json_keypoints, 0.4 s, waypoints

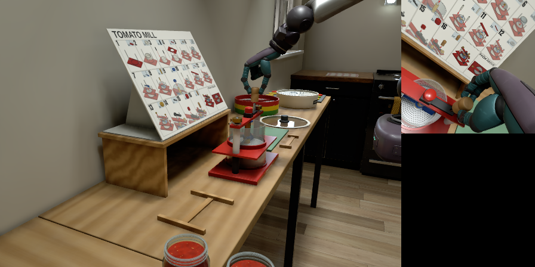R 506 130 238, 1 0 -100, 100 1 1, 18, tips 15 30 124, 24 64 125, 6 62 125, -10 43 56, -22 42 51. Base. Camera 195 1102 395, 44 -85 -29, -89 -46 0
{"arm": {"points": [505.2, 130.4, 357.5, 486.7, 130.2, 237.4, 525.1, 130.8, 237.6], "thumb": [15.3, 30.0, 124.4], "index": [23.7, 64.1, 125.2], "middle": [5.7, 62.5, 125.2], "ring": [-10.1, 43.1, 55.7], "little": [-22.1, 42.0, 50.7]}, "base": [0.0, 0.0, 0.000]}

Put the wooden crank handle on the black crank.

{"arm": {"points": [504.8, 130.4, 344.5, 493.9, 130.2, 224.4, 517.2, 130.5, 224.5], "thumb": [15.6, 40.7, 121.8], "index": [22.9, 59.1, 124.0], "middle": [5.6, 56.5, 122.9], "ring": [-10.7, 42.6, 55.6], "little": [-21.7, 42.0, 50.6]}, "base": [0.0, 0.2, 0.000]}
